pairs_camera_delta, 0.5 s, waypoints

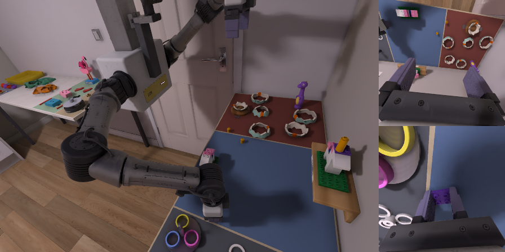R 81 282 579, 15 77 61, 9 -63 77, 31. L 154 -309 569, 14 77 62, 47 -60 64, 94. Base. Camera 601, -15 -77 -62

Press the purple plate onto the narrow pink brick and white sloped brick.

R: position x=-6 y=-36 z=-22 rotation rx=-0.2 ry=-1.2 rz=-0.9 grip=-31 | L: position x=+0 y=+0 z=+0 | base forward=+0 left=+0 turn_left=+0.0
